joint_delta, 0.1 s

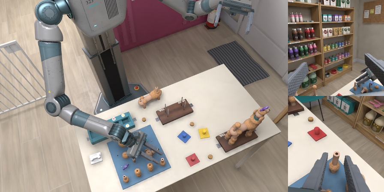R joints 31 29 -47 81 -140 33 2, 752 -150 897, 67 43 -61, 54 -84 0, 37. L joints 18 41 25 106 -73 76 -33, 594 389 1338, 58 -81 -7, -80 -59 13, 128. Torso joints 910. Base. Camera 1036 -337 2018, -48 26 -84, 58 81 -8

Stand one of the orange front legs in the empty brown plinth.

R513473494453496487489500 L499500501501501500500500 B500500500
